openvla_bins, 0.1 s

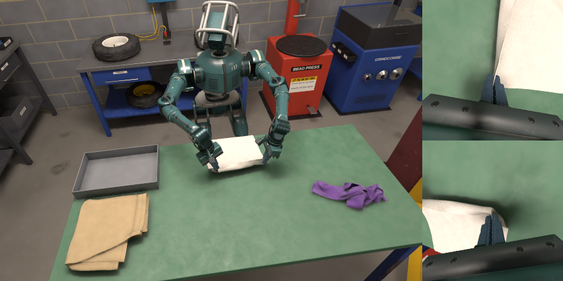R 23 124 1234, 31 68 66, -83 53 -16, 2. L 255 96 1249, -21 74 64, -12 -67 73, 2. Base. Camera 1823, -5 -73 -69

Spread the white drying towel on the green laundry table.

128 128 128 128 128 128 0 128 128 128 128 128 128 0 145 127 128
